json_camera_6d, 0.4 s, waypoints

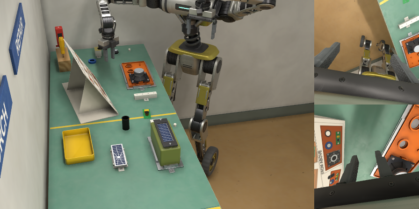R -264 -260 2151, -1 83 56, 68 -40 61, 37. L 203 -330 1806, -1 84 55, -88 -26 39, 110. Base. Camera 1090, 1 -84 -54
{"right": {"position": [-0.264, -0.260, 2.151], "rotation": [-0.729, -0.391, 0.561, 0.684, -0.401, 0.610], "gripper": 0.037}, "left": {"position": [0.203, -0.330, 1.806], "rotation": [-0.469, 0.478, -0.743, -0.883, -0.263, 0.389], "gripper": 0.110}, "base": [0.000, 0.000, 0.000]}

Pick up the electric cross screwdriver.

{"right": {"position": [-0.385, -0.321, 2.136], "rotation": [-0.606, -0.443, 0.661, 0.796, -0.327, 0.510], "gripper": 0.046}, "left": {"position": [0.203, -0.330, 1.806], "rotation": [-0.469, 0.478, -0.743, -0.883, -0.262, 0.389], "gripper": 0.110}, "base": [0.000, 0.000, 0.000]}
